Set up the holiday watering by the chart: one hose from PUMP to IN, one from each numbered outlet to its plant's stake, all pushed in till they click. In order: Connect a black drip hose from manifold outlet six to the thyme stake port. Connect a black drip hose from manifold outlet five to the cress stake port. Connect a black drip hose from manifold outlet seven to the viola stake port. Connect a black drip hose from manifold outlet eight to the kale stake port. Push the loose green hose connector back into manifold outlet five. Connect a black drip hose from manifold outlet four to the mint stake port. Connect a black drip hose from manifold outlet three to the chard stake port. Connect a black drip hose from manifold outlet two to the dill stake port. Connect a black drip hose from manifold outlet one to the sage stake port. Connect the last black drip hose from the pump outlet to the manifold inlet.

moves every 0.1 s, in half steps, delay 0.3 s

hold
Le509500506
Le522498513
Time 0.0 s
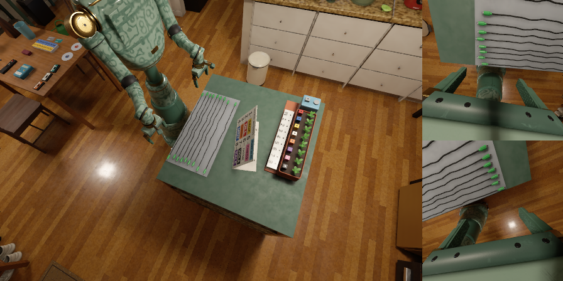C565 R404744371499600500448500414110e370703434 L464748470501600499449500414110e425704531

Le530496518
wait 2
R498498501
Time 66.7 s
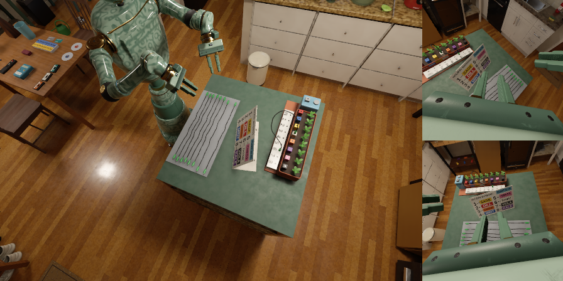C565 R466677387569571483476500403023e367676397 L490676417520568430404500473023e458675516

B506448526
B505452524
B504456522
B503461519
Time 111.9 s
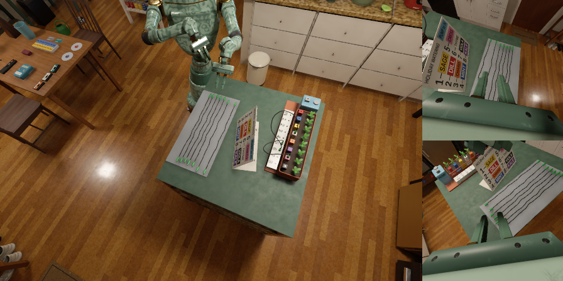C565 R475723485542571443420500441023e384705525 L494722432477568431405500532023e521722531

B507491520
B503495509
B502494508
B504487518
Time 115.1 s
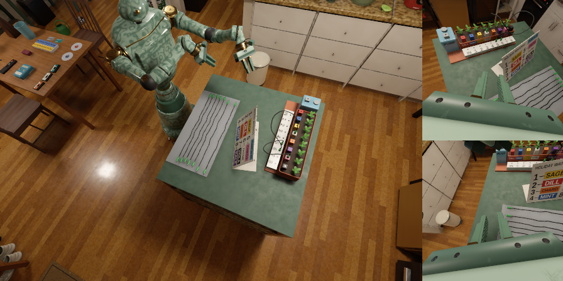C565 R485723477570571496494500400023e396705432 L538722459538568438415500447023e478722542

B497435531
B497437530
B496439529
B496442527
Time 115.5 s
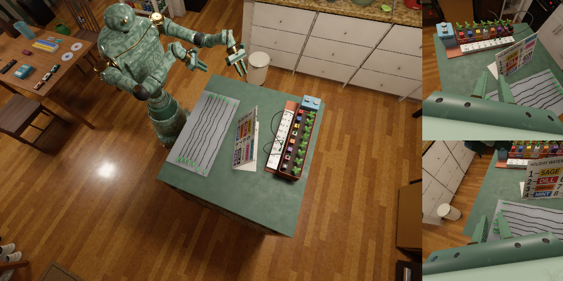C565 R473723468571571502503500400023e388705415 L527722454544568441420500440023e460722532

B497446526
B498451523
B498457521
B497463518
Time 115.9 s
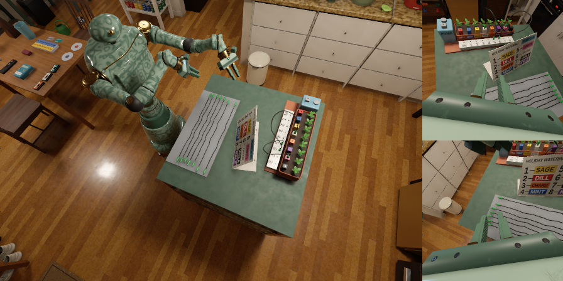C565 R461723458570571508512500401023e381705398 L517722448549568445425500433023e444722520

B497469514
B498476511
B499485508
B500493504
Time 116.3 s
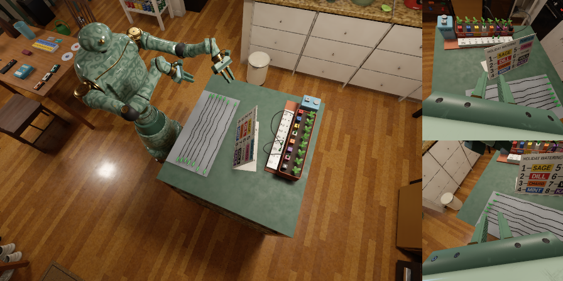C565 R454723450569571513518500402023e378705385 L510722444552568449430500429023e432722511

hold
hold
hold
hold
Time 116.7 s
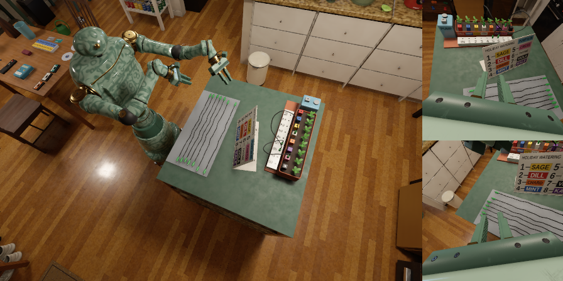C565 R451723446569571514520500402023e377705381 L507722442553568450432500427023e428722508

hold
hold
R493508488496496505500 L488506511506504501500
R488520469491494512500 L474514522515508504500
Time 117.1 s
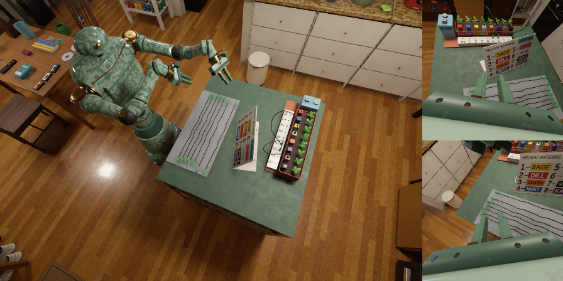C565 R451723447569571514520500402023e377705381 L507722442553568450431500427023e428722508

R479536448483488520500 L456526535526516505500
R474548430476484528500 L442536550538522507500
R468556416472480533500 L432544560544524510500
R467558410472478536500 L429546565547526510500
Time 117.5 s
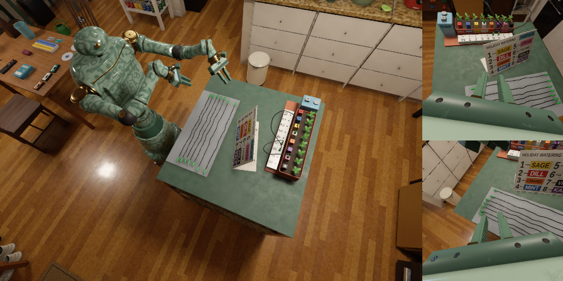C565 R450725444566574514523498403023e376705379 L505723445551571452430503429023e428723509

R464560407470478537500 L430550564548528512500
R464560407470480537500 L436550562548528512500
R466558406470480537500 L448554551550528511500
R466558406469478535500 L460558540550528511500e506482525
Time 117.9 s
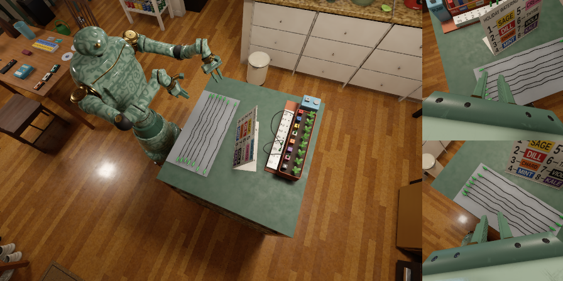C565 R444737428546588506538487408023e372705372 L491732456540585467418517445023e428728515

R465556404469478535500 L471562531548526512500e510470517
R465556404470478537500 L479564528548526512500e509470508
R465554404470478537500 L482566526548526512500e506474495
R466554403469480535500 L481564524548526512500e503478488
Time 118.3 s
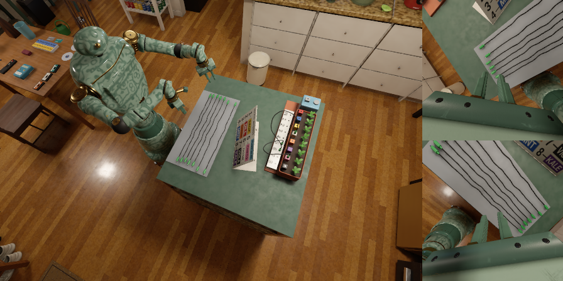C565 R437749408522597492556480419023e369706368 L480744466530595492408526470023e428729521

R466552403469480535500 L481562524547528510500e503482483
R467552405469478535500 L482560523547528510500e501488477
R467552405469478535500 L482560523547526510500e499492471
R469550406469478535500 L484560522546526508500e497496465
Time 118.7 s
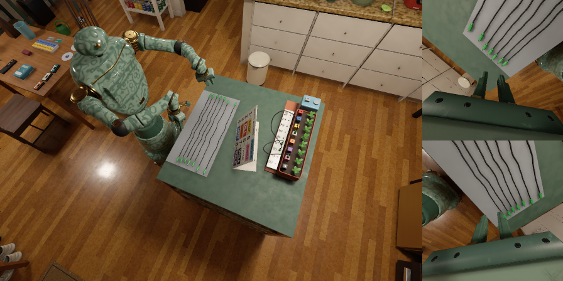C565 R430761388499596473572482433023e368709366 L476758472523595521403524497023e430724521

R470550408469478535500 L485560521544526510500e494502462
R473552416471480531500 L484560519542524509500e492516462
R480556433478484524500 L489562515532518506500
R487556455485488516500 L493562510522512503500
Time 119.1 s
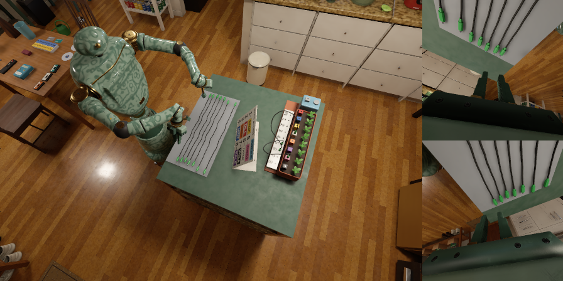C565 R423772368481586452585490449023e368715366 L473771476524584548404514523023e429722516

R493546478 L495550506511506502500
R498532494496496501500 L497534502
R500516500497498500500 L498516501500502500500
R500508503 L497506500
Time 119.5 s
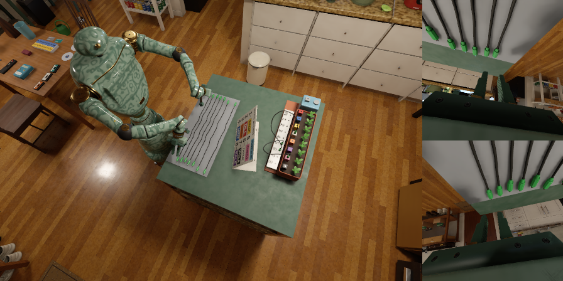C565 R419784353472572437592500460023e368724368 L471784480527572564407501538023e427728509

L497502500
hold
L500500500
hold
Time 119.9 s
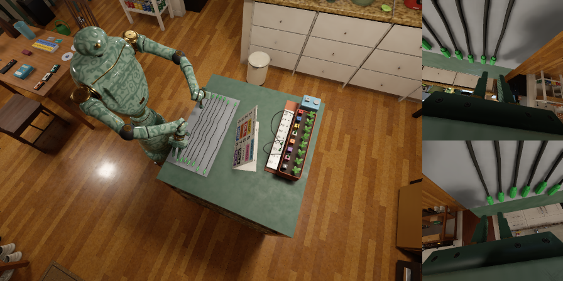C565 R419788352472571435592500461023e368728370 L471789480528571565408500539023e426731507

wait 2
R499510498 L501508504
R496520498 L503518508500498500500
R496532498 L503530508
R497536500 L504534505
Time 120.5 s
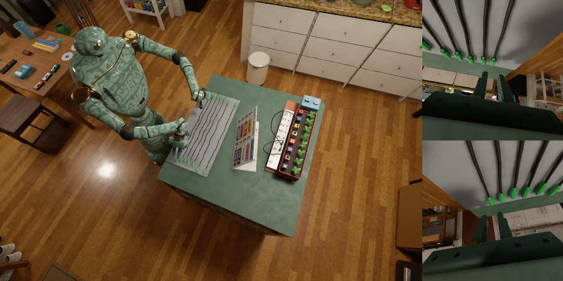C565 R419788353472571435592500461023e368728370 L471790480528571565408500539023e426732507

R498534501 L502534503
R500526500 L502526503
R498518501502500499500 L498522501
R503512500 L500524503498500501500
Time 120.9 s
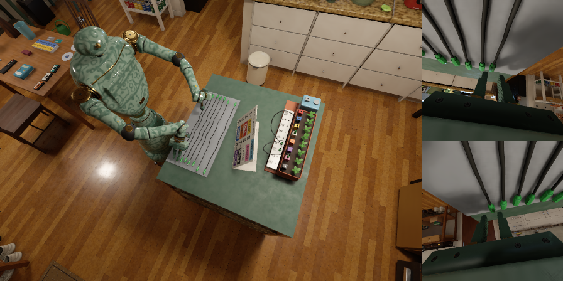C565 R418795352472571435592500461023e368731371 L471795481527571565408500538023e424735506

R504506499
hold
hold
R498504501500500500478 L501504502500500500477
